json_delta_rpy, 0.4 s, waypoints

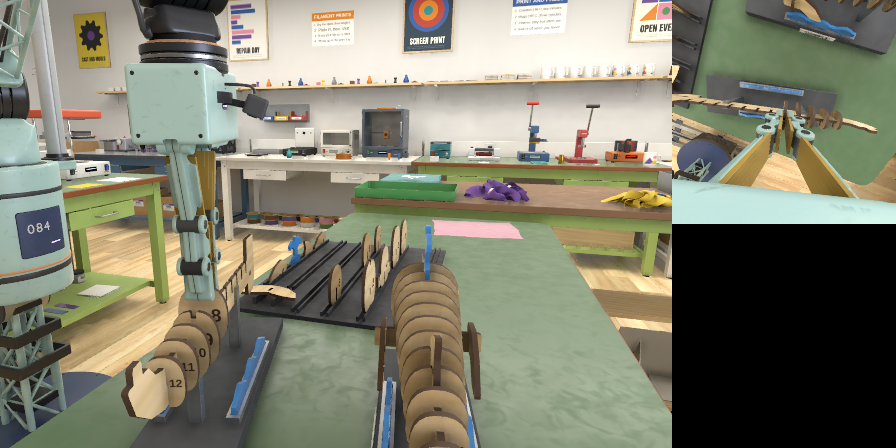R 894 -417 180, -1 2 -100, 26 -96 -2, 5. Camera 1202 -857 363, -29 93 -22, 95 30 0

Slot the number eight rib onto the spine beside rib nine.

{"arm": {"position": {"x": -0.1, "y": 0.1, "z": -10.4}, "rotation": {"roll": -0.1, "pitch": -0.1, "yaw": 0.0}, "grip": 0.00}}
